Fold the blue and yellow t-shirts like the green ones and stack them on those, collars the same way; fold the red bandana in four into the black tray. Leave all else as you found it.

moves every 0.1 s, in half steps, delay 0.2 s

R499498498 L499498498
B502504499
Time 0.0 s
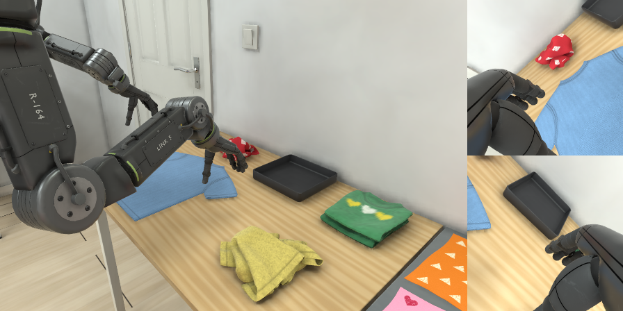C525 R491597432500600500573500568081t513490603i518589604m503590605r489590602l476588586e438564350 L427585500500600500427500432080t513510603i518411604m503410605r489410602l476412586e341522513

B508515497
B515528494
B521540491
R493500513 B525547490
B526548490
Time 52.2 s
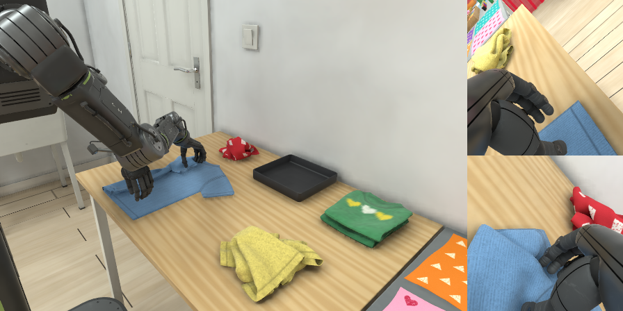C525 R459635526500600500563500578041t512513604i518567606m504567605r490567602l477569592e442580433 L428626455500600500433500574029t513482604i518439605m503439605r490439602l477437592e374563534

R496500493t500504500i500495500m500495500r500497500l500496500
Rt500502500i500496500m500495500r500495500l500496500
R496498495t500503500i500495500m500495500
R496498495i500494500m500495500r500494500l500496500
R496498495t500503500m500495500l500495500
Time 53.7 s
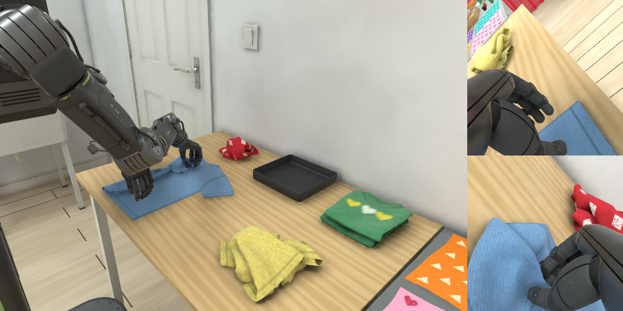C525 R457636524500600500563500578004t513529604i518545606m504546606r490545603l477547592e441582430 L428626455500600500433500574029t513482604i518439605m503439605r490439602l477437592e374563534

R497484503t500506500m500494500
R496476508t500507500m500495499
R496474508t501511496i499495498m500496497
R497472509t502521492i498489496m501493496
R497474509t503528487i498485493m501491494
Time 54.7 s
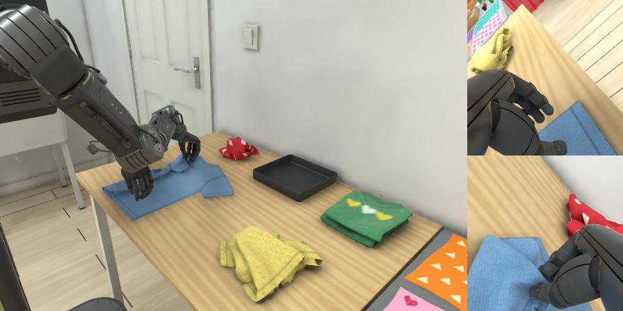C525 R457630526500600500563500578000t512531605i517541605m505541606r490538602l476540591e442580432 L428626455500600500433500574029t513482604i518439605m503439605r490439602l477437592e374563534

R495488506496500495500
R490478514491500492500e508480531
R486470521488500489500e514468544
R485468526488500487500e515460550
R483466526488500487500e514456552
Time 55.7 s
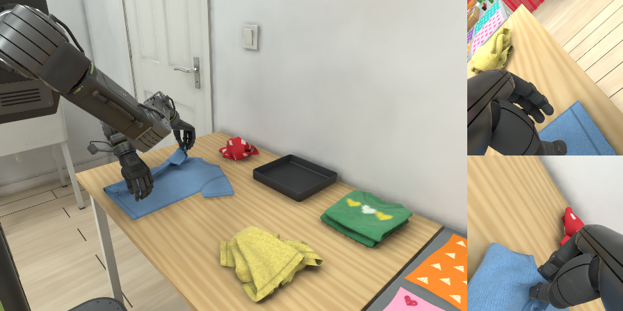C525 R453622533511599488563502578000t512531605i517541605m506541606r490538602l476540591e444572443 L428626455500600500433500574029t513482604i518439605m503439605r490439602l477437592e374563534

R491468518488500487500e489458545
R493468517488500489500e486460542
R490468516488500489500e483460541
R492470515488500489500e483462539
R495476510
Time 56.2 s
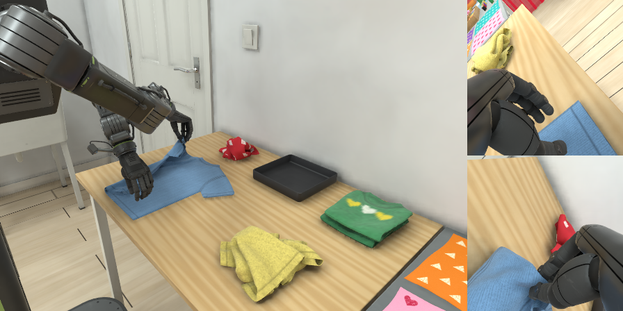C525 R452616537519596479563504577000t512531605i517541605m506541606r490538602l476540591e443563452 L428626456500600500433500574029t513482604i518439605m503439605r490439602l477437592e374563534

hold
hold
R499496498499500498500
hold
hold
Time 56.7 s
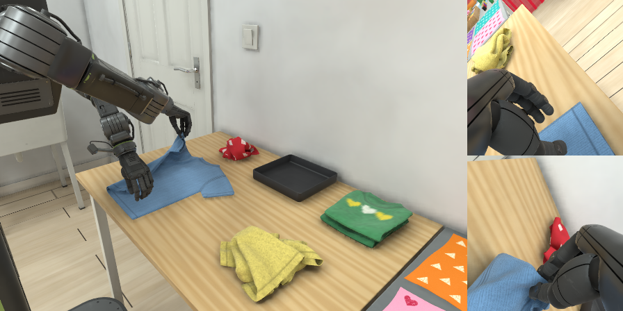C525 R451613538523594475563505577000t512531605i517541605m506541606r490538602l476540591e442559457 L427626456500600500433500574029t513482604i518439605m503439605r490439602l477437592e374563534

hold
R508502485506500505500e525502486
R519504473509500510500e551504468
R528506462512500513500e569504453
R531508457515500514500e574504448
R530510455515500514500e568508443
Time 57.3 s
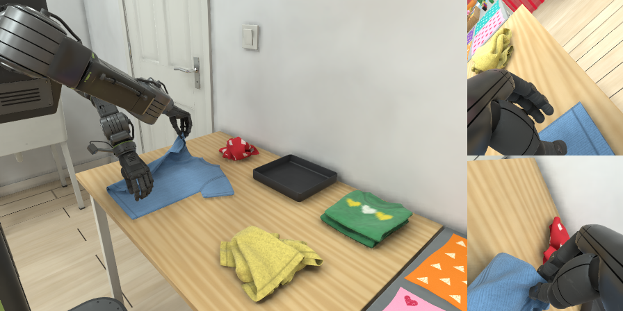C525 R452613537522595477563504577000t512531605i517541605m506541606r490538602l476540591e444559455 L427626456500600500433500574029t513482604i518439605m503439605r490439602l477437592e374563534

R528514456515500516500e559512440
R528518456515500516500
R528522456515500516500
R530528455515500516500
R530532455515500514500
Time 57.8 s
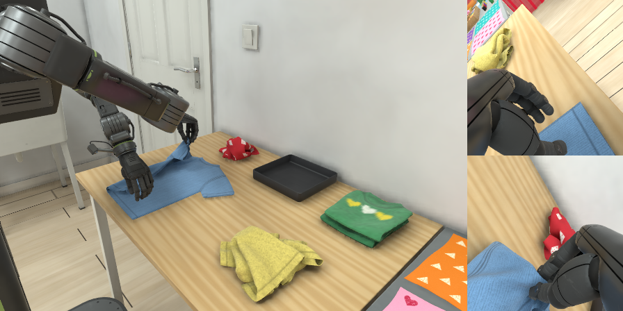C525 R457615530513598487563502578000t512531605i517541605m506541606r490538602l476540591e457561444 L428626456500600500433500574029t513482604i518439605m503439605r490439602l477437592e374563534

R526532456515500514500
R525532459515500514500
R522532464512500513500
R518532469512500511500
R515530474510500512500
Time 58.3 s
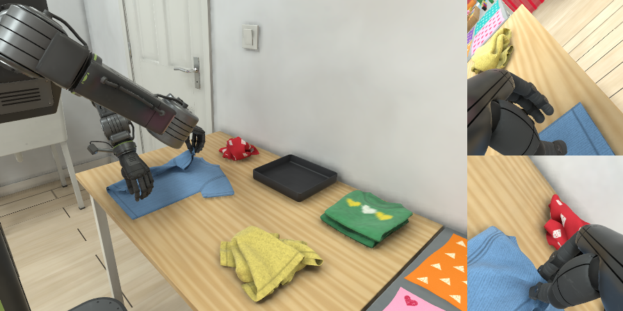C525 R463621522503600497563500578000t512531605i517541605m506541606r490538602l476540591e463565431 L428626455500600500433500574029t513482604i518439605m503439605r490439602l477437592e374563534

R512530477509500510500
R512530477509500510500
R510530478511500509500
R510530478511500509500
R511528480509500508500
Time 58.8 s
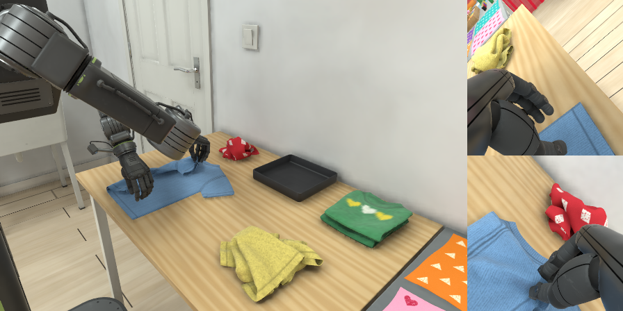C525 R465628517495600504563500578000t512531605i517541605m506541606r490538602l476540591e465568423 L428626455500600500433500574029t513482604i518439605m503439605r490439602l477437592e374563534

R506520486506500506500
hold
R501504496
hold
hold
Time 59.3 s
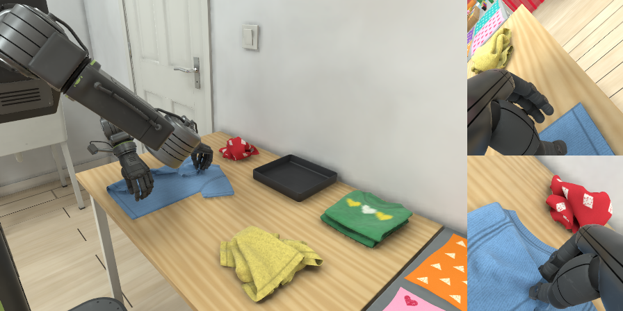C525 R467633514490599510563498578000t512531605i517541605m506541606r490538602l476540591e465570418 L428626455500600500433500574029t513482604i518439605m503439605r490439602l477437592e374563534

hold
Rt503524490i499488495m498492496r500501501l500501501
Rt502515495i500496498m498498498r499505501l499504501
Rt501503498i500507501m499505499r500509501l500508500
Rt501499499i500510501m500509499r500509500l501509500
Rt501497499i499507499m501508499l501505500
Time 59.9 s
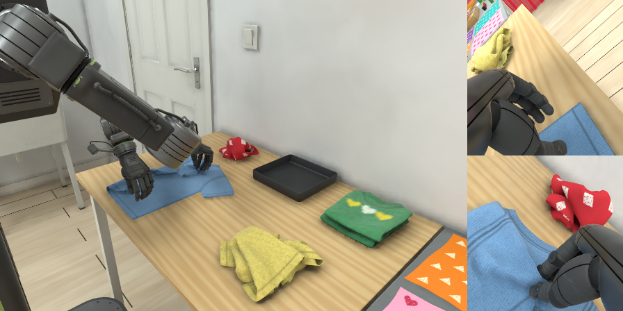C525 R467633514490599510563498578000t512532605i519541605m503541606r489541602l476542592e465570418 L428626455500600500433500574029t513482604i518439605m503439605r490439602l477437592e374563534

Ri499505499m500506500l500504500
Ri499501500m500502501l500502500
Rt500500501m500501500r500499500l500500499
Rt501508498i500496499m500498499r500496500l500496500
Rt500500501i500499500m500499500r500501500l500501500
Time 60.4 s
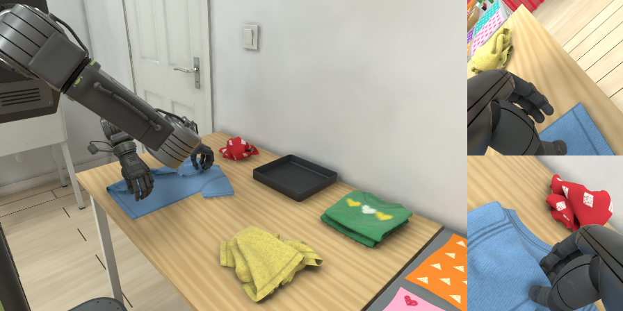C525 R467633514490599510563498578008t513530604i517550605m503550605r489549602l477550592e465570418 L428626455500600500433500574029t513482604i518439605m503439605r490439602l477437592e374563534

Rt500499500
R499500498t499495501i500502501m500501501r500504500l500504500
Rt500496500i500503500m500502500r500504500l500504500
Rt500497500
Rm500502500
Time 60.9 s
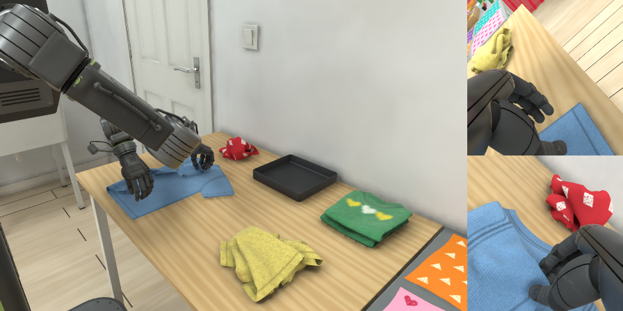C525 R467633514490599510563498578007t513530604i517549606m503549605r489550602l477551592e465570418 L428626455500600500433500574029t513482604i518439605m503439605r490439602l477437592e374563534

hold
Rt500496500i500503500m500504500r500503500l500503500
hold
hold
hold
Rt500497500i500504500m500503500r500504500l500504500
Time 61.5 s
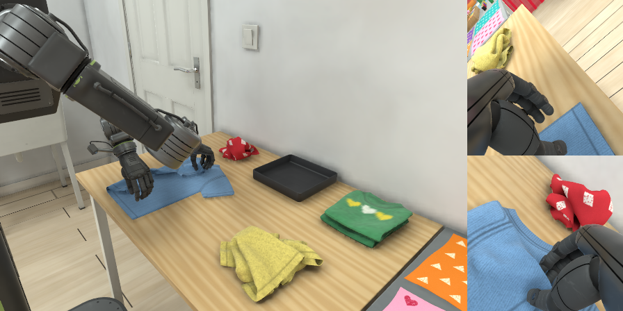C525 R467633513490599510563498578016t513525604i517553605m503554605r489554602l477556592e465570418 L428626455500600500433500574029t513482604i518439605m503439605r490439602l477437592e374563534

hold
hold
hold
R499500498t500496500i500503500m500503500r500503500l500503500
Rm500503500
hold
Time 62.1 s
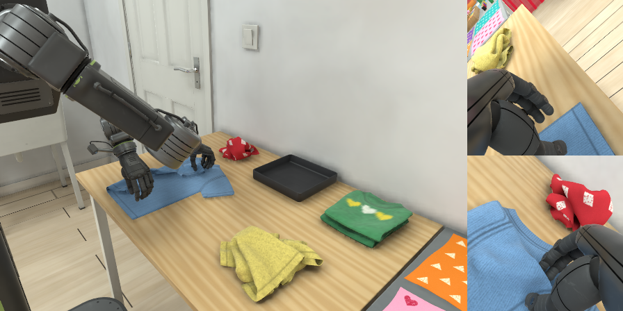C525 R467633513490599510563498578023t512522604i517558605m503557605r489558602l476560592e465570418 L428626455500600500433500574029t513482604i518439605m503439605r490439602l477437592e374563534

hold
R503492495497498497500
R509484487493490490500
R515474481487484485500
R520470477484480482500
R519472480485482486500
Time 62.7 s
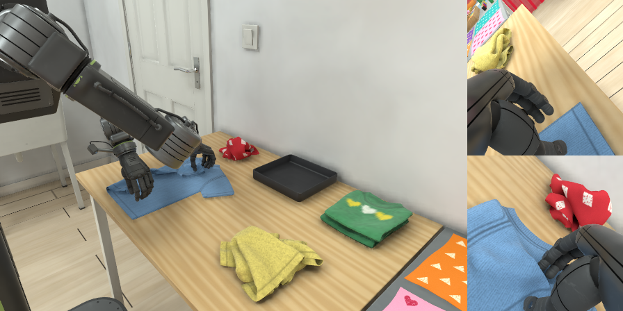C525 R468633513492599509562498579030t512518604i517560605m503560605r489561602l476563592e465570418 L428626455500600500433500574029t513482604i518439605m503439605r490439602l477437592e374563534

R512482486491488490500
hold
R501496496
hold
hold
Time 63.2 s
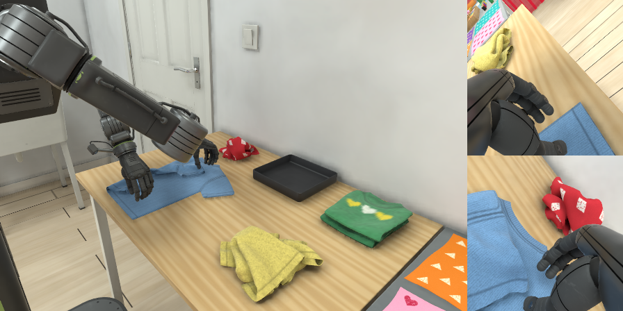C525 R471628509500600500553500585030t512518604i517560605m503560605r489561602l476563592e469566416 L428626455500600500433500574029t513482604i518439605m503439605r490439602l477437592e374563534

hold
hold
hold
R496498501
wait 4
R510496484500484500500
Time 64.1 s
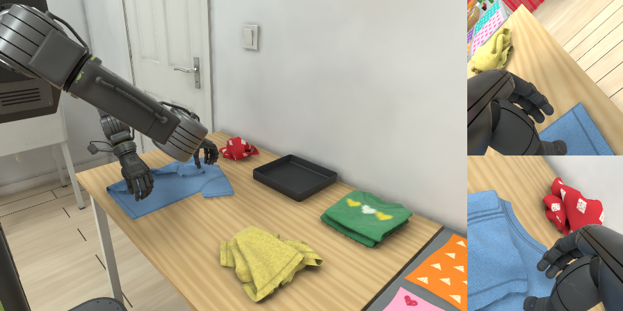C525 R471628509500600500553500585030t512518604i517560605m503560605r489561602l476563592e469566417 L428626455500600500433500574029t513482604i518439605m503439605r490439602l477437592e374563534

R522494470500468500500
R533490458500456500500
R538488453500452500500
R540490452500450500500
R538488453501450502500
R538488453501448502500
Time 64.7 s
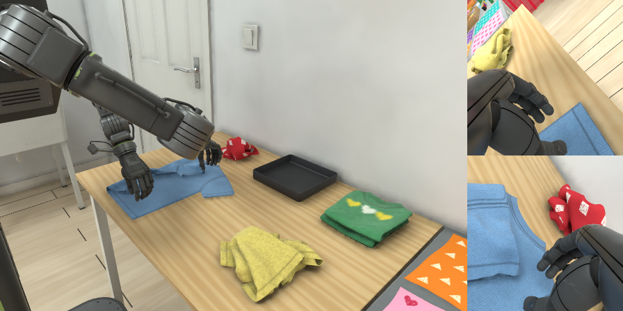C525 R475627504500600499536500593030t512518604i517560605m503560605r489561602l476563592e474562411 L428626455500600500433500574029t513482604i518439605m503439605r490439602l477437592e374563534

R538488453501450502500
R540490454500450500500
R539492457500452500500
R536498460502456499500
R529502464503462501500
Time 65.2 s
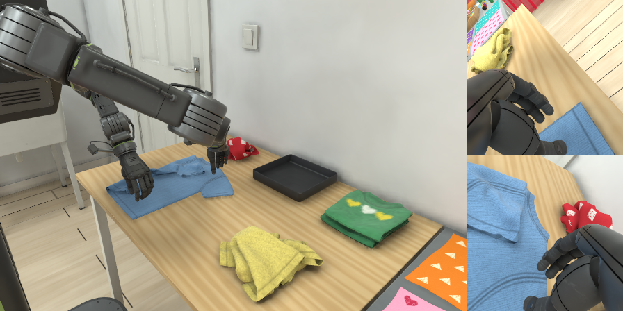C525 R483626495500600499502501600030t512518604i517560605m503560605r489561602l476563592e481552404 L428626455500600500433500574029t513482604i518439605m503439605r490439602l477437592e374563534

R527508466502468499500
R523514468500470500500
R522516470500470500500
R522518470500470500500m500501500
R520518471500470500500
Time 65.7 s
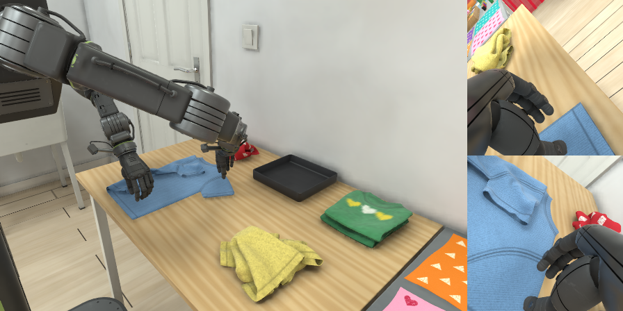C525 R489627488500600500476500597030t512518604i517560605m503560605r489561602l476563592e482550401 L428626455500600500433500574029t513482604i518439605m503439605r490439602l477437592e374563534

R518518471500472500500
R512512479500480500500
R507506487
hold
hold
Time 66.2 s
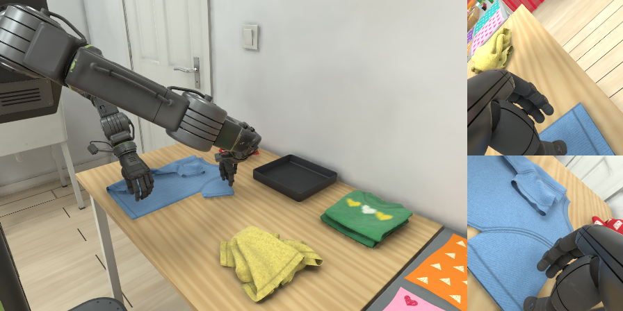C525 R493630482500600500459500591030t512518604i517560605m503561605r489561602l476563592e480554401 L428626455500600500433500574029t513482604i518439605m503439605r490439602l477437592e374563534

hold
hold
L486500521t500501500
L475502541i500499500m500499500r500499500l500499500
L465504557500498500500
L461504562t500501500
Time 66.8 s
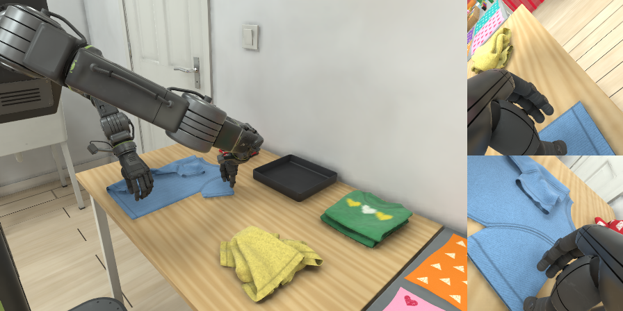C525 R494631481500600500456500590030t512518604i517560605m503561605r489561602l476563592e480554401 L427626456500600500433500574030t513482604i518439605m503439605r490439602l477437592e374562534

L459504565
L459504565t500501500m500499500r500499500l500499500
L461506562500498500500
L465508557
L472514546
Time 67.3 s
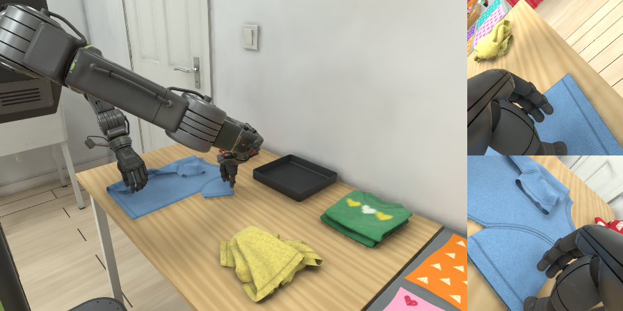C525 R494631481500600500457500590030t512518604i517560605m503561605r489561602l476563592e480554401 L420627469500600500433500574032t512483604i518438605m503438605r490438603l477436592e364558542

L479522534
L486526523
L491530513
L495532510
L496532508
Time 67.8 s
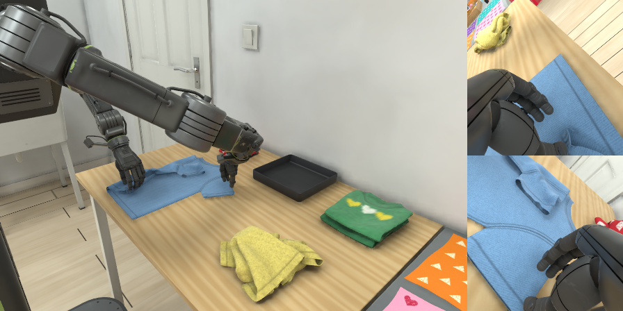C525 R494631482500600500457500590030t512518604i517560605m503561605r489561602l476563592e480554401 L416631477500600500432500573032t512483604i518438605m503438605r490437603l477436592e357555545

L495522504
L496512501
hold
hold
hold
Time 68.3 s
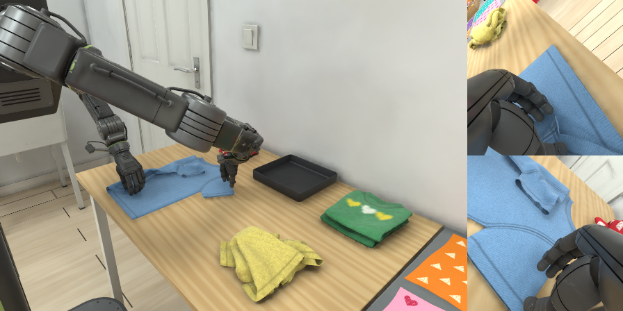C525 R494631482500600500457500590030t512518604i517560605m503561605r489561602l476563592e480554401 L415635478500600500432500573032t512483604i518438605m503438605r490437603l477436592e356556545

L498500501t500498500i500502500m500503500r500502500l500502500
L497500503t500496500i500503500m500501500r500506500l500507500
L495500504t500498500m500502500r500503500l500502500
L495500504t500496500i500505500m500505500r500505500l500505500
L493498504t500497500
Lt500497500i500506500m500505500r500505500l500505500
L493500504t500497500m500504500
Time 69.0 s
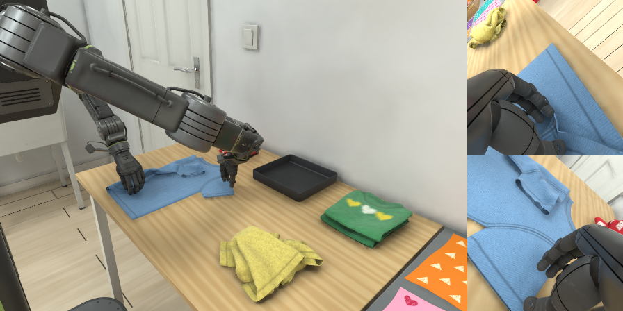C525 R494631482500600500457500590030t512518604i517560605m503561605r489561602l476563592e480554401 L415636479500600500432500573026t513480604i518442605m503440605r490442603l477440592e356556545

L495500504t500497500i500505500m500505500r500505500l500505500
L493500504t500496500
Li500505500m500505500r500505500l500505500
L493500504t500496500m500504500
Lt500496500i500505500m500505500r500505500l500505500
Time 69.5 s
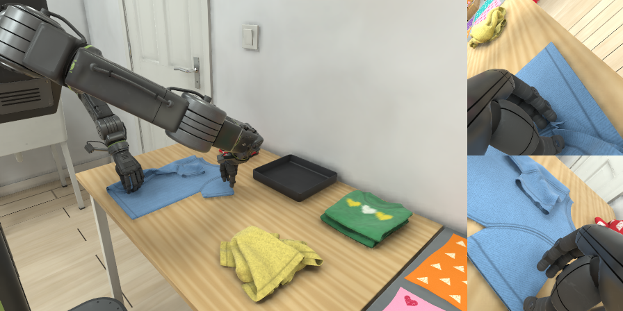C525 R494631482500600500457500590030t512518604i517560605m503561605r489561602l476563592e480554401 L414636480500600500432500573014t513476604i518449606m503448605r490448603l477447592e355555545

L495500504i500506500m500506500r500506499l500506500
L494500502t500496500i500506499r500506499
L494500502t500496500i500507498m500506499r500506500l501506500
L494498500t500496500i500506498m500506499r500505500l501506500
L491492499t500495500m500506500r500505500
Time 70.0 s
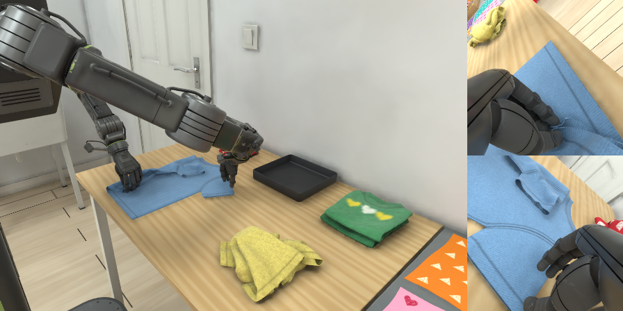C525 R494631482500600500457500590030t512518604i517560605m503561605r489561602l476563592e480554401 L413636481500600500432500573003t513471604i518456606m503455606r489456602l476454592e354555546

L488484495t500494500
L486480494t500492500
L483478493t500491499
L481484491500498500500t500489498i499502499m500501499
L481490491500496500500t502484495i498507498m501504498
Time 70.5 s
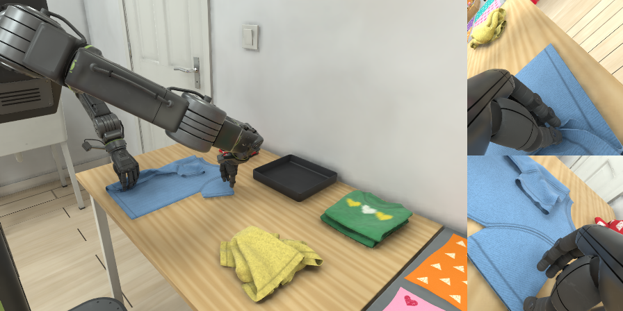C525 R494631482500600500457500590030t512518604i517560605m503561605r489561602l476563592e480554401 L412634481500600500432500573000t512469606i519457606m503461606r489462602l477460592e353554546

L479496492500494500500t503475491i498513495m501506497
L477498493500492500500t504472487i498516493m501507496
L476500491500492500500t503472488
L476500491500492500500
L476500491500492500500i497517493
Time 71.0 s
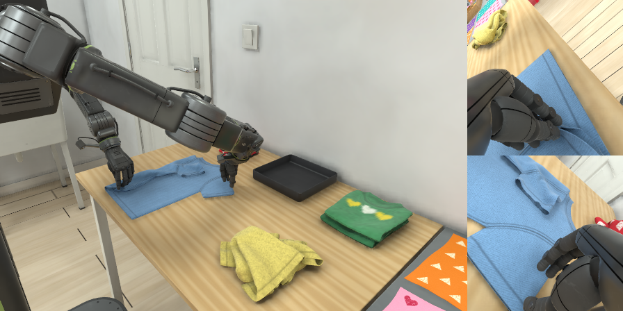C525 R494631482500600500457500590030t512518604i517560605m503561605r489561602l476563592e480554401 L408632479500600500430500571000t512463605i521457606m503462606r489462602l477460592e348555546

L478500490500492500500
hold
L491500497
hold
hold
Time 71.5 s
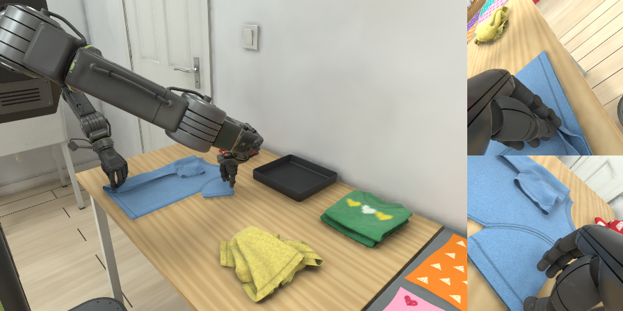C525 R494631482500600500457500590030t512518604i517560605m503561605r489561602l476563592e480554401 L404632478500600500426500568000t511461605i520458606m502461606r489462602l477460592e343558545

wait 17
Li496514494
hold
hold
hold
L499500498t505481491i497513494m502507496r500499500
L499502496t504489495i497509496m502505497r500498500l500499500
Lt503504500i499500499m501497499r500493500l499494500
L499502496t504504501i500499501m501500499r500497500l499496500
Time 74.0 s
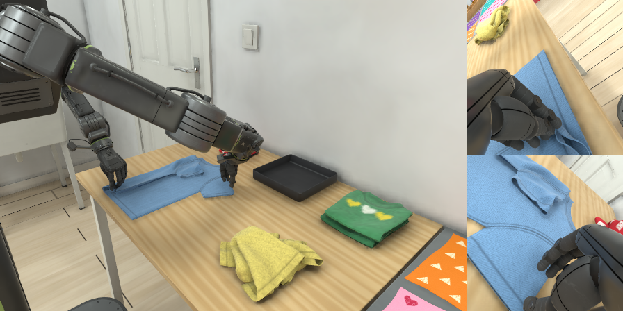C525 R494631482500600500457500590030t512518604i517560605m503561605r489561602l476563592e480554401 L404632478500600500426500567000t510459604i519458605m502460606r489462602l477460592e342558545

L499502498t504510501i500494500m500493500r500493500l500494500
L499502498t505509501i499497500m500499499r500497500l500497500
L499502498t505516501i499490499m500493500r500492500l500493500
L501502497t503507501i500497500m501499499r500498500l500497500
L503500495t499506500i500494500m501494499r500493500l501494500
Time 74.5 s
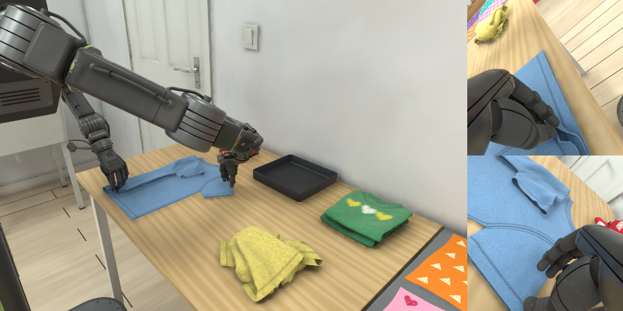C525 R494631482500600500457500590030t512518604i517560605m503561605r489561602l476563592e480554401 L404633477500600500426500567000t512465604i518455605m503454606r489455602l477454592e342558544

L504498492t499507500i500491500m500490499r500491500l500492500
L509492489t499509500i500489500m500488500r500488500l500491500
L514488483t499508500r500491500l500492500e521502500
L520484477l500493500e529506497
L527482471e536510495
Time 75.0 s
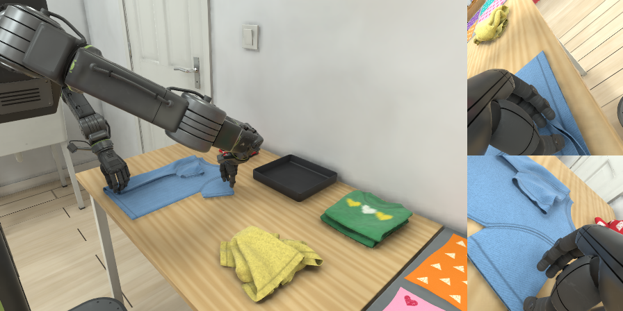C525 R494631482500600500457500590030t512518604i517560605m503561605r489561602l476563592e480554401 L404633476500600500426500567021t513477604i517444605m503444605r489444602l477444592e343559544

Re503496503 L532484463500502500500e547514490
L538486455500506500500
L545492448500508500500
L550496445500510500500
L551498442499510498500
